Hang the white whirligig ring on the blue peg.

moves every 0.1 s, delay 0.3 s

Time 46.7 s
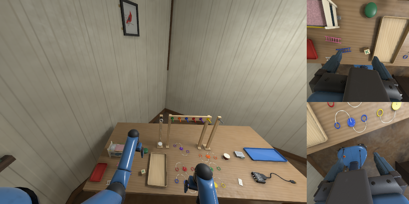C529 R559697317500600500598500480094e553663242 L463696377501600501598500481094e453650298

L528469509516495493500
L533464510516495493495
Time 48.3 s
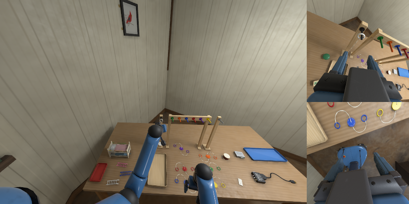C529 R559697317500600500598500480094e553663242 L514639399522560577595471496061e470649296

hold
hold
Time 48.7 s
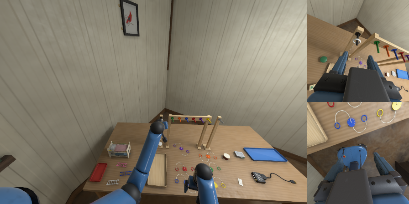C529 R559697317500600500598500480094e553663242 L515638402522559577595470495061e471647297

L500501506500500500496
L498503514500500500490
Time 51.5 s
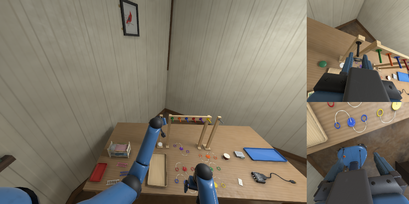C529 R559697317500600500598500480094e553663242 L514638410522559577595470495029e471644303

L531497483
L538498491
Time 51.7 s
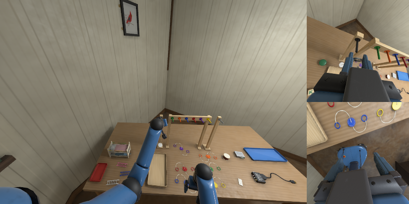C529 R559697317500600500598500480094e553663242 L517638407522559577595470495029e473644301

L544499499
L547500503
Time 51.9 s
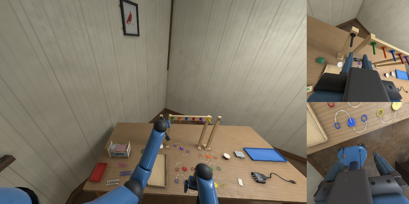C529 R559697317500600500598500480094e553663242 L524637403522559577595471495029e476644299

L548500503
L547500502
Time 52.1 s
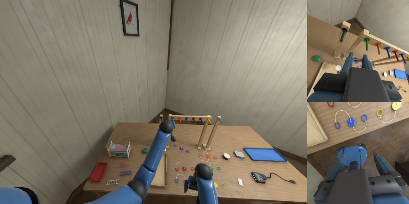C529 R559697318500600500598500480094e553663242 L533637403522559577595471496029e481641301

L545500501
L540499501
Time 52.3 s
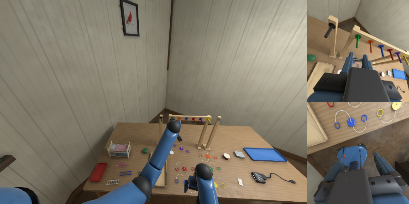C529 R559697317500600500598500480094e553663242 L541637403522560577596471496029e483639301

L535499502
L527500504
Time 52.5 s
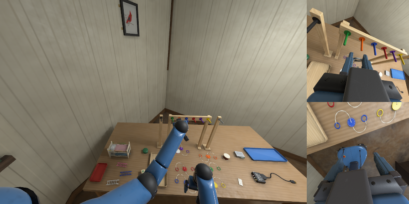C529 R559697317500600500598500480094e553663242 L551637404522560577596471496029e489635302

L520500504
L510500502
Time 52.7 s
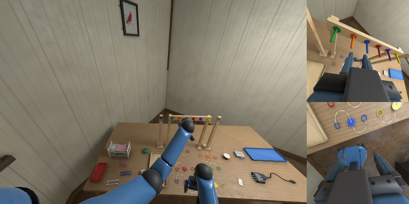C529 R559697317500600500598500480094e553663242 L562637404522560577596471496029e496628304

hold
hold
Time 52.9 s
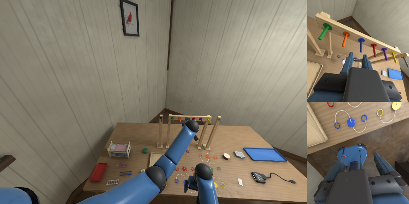C529 R559697317500600500598500480094e553663242 L566638405522560577596471496029e499624305

L499499500
hold
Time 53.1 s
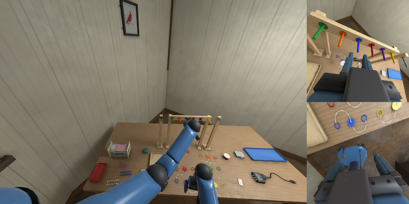C529 R559697317500600500598500480094e553663242 L567638405522560577595471495029e500623305

hold
hold
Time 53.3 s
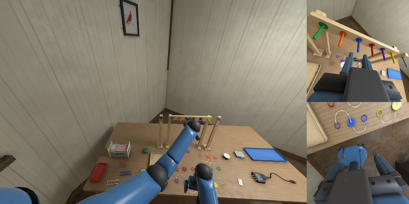C529 R559697317500600500598500480094e553663242 L567638405522559577595471495029e500623305

hold
hold
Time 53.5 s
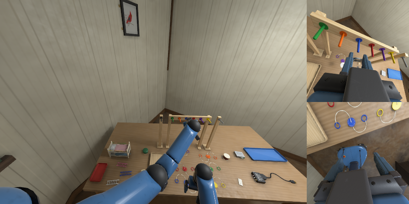C529 R559697317500600500598500480094e553663242 L567637405522559577595471495029e500623305

hold
L500501504
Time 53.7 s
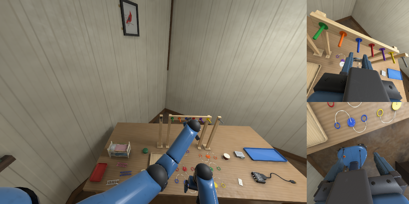C529 R559697317500600500598500480094e553663242 L567638405522560577595471495029e500623305

L501503509
L501503512
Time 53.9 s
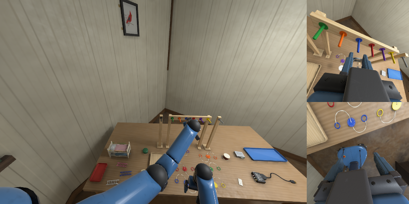C529 R559697317500600500598500480094e553663242 L567638405522559577595471495029e500623305

L501501512
L500501511
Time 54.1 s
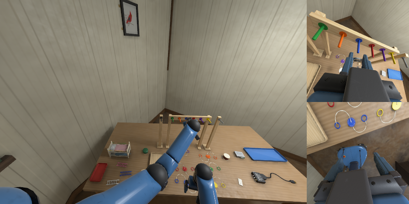C529 R559697317500600500598500480094e553663242 L567638407522560577595471495029e500622306

L500501510
L501501510
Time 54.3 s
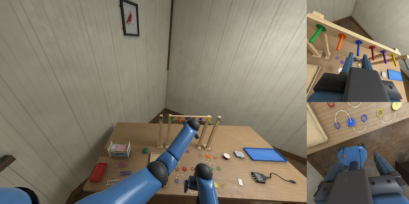C529 R559697317500600500598500480094e553663242 L568639410522560577595471495029e500619308

L501501511
L500502511
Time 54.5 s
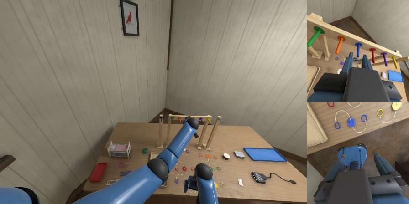C529 R559697317500600500598500480094e553663242 L568639412522560577595471495029e501617309

L500503511
L500503506
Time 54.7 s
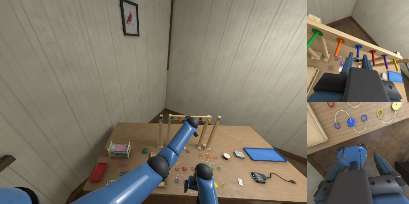C529 R559697317500600500598500480094e553663242 L568639415522560577595471495029e501614311

L500502502
L500503499
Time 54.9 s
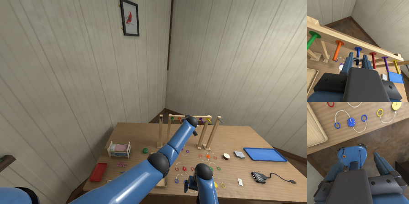C529 R559697317500600500598500480094e553663242 L568640417522560577595471495029e502611313

hold
hold
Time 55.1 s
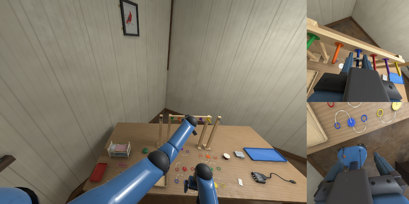C529 R559697317500600500598500480094e553663242 L568641418522560577595471495029e502610313

hold
hold
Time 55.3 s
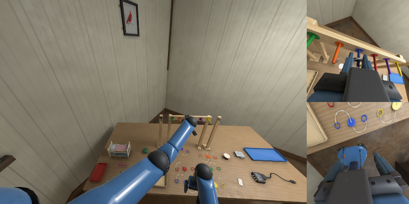C529 R559697317500600500598500480094e553663242 L568641418522559577595471495029e502611313

hold
hold
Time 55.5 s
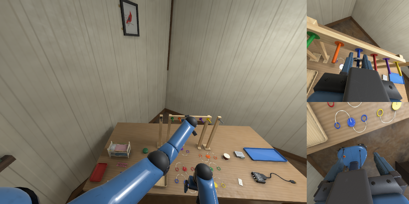C529 R559697317500600500598500480094e553663242 L568641418522559577595471495029e502611313

hold
hold
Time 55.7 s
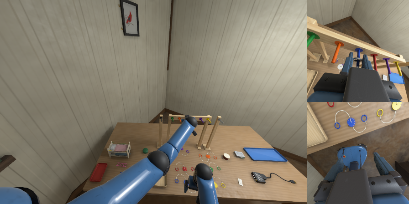C529 R559697317500600500598500480094e553663242 L568641418522560577595471495029e502611313

hold
hold
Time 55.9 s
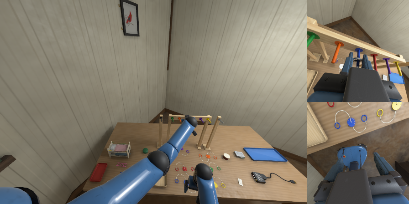C529 R559697317500600500598500480094e553663242 L568641418522560577595471495029e502611313

L500499500500500500522
hold
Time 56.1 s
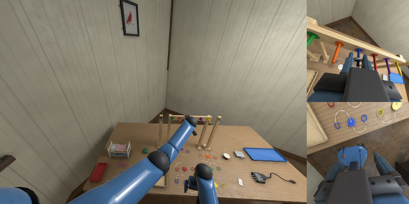C529 R559697317500600500598500480094e553663242 L568641418522560577595471495029e502611313

hold
hold
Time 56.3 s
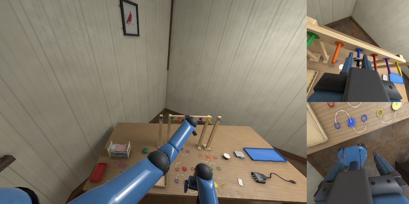C529 R559697317500600500598500480094e553663242 L568641418522560577595471495029e502611313

hold
hold
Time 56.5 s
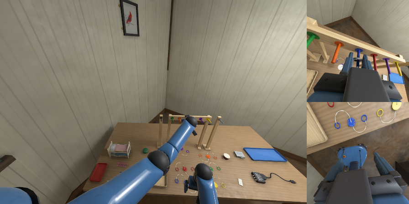C529 R559697317500600500598500480094e553663242 L568641418522560577595471495043e502610313

hold
L499499495
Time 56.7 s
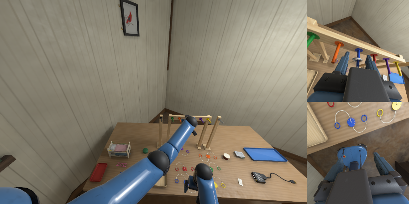C529 R559697317500600500598500480094e553663242 L568641418522560577595471495051e502610313

L499498489
L499497478
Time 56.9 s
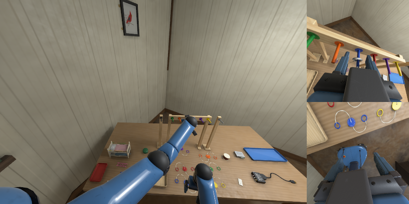C529 R559697317500600500598500480094e553663242 L568641418522560577595471495051e502610313

L498495467
L498495461
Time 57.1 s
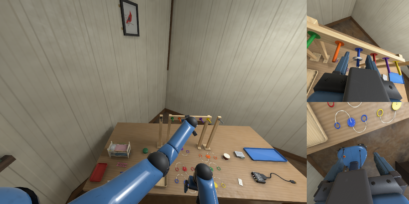C529 R559697317500600500598500480094e553663242 L568641416522560577595471495051e501614311

L498494459
L498495466
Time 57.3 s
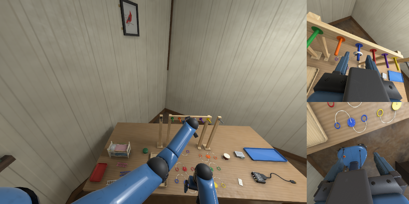C529 R559697317500600500598500480094e553663242 L567640409522560577595470495051e500621307

L499497477
L500498488
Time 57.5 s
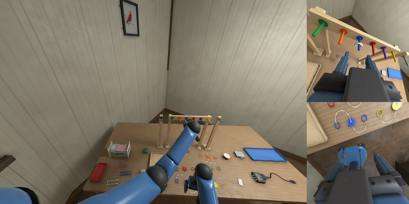C529 R559697317500600500598500480094e553663242 L567639400522559577595470495051e499628302

hold
L500500500
